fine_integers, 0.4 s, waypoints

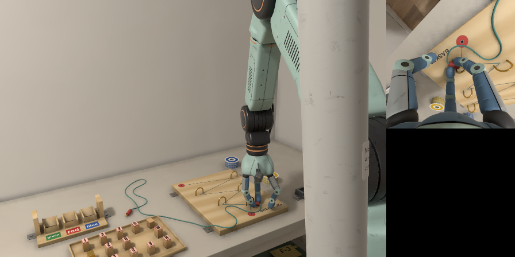R 329 -249 37, -7 -1 -100, 99 15 -7, 28, tips 0 -39 147, 14 8 150, -10 5 147. Base. Camera -174 483 548, 69 -65 -31, -69 -72 -2
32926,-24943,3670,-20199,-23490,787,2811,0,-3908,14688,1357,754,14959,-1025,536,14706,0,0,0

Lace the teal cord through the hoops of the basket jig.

32924,-24928,3663,-20256,-23447,806,985,0,-3904,14691,398,280,14639,-351,474,14528,1,0,0
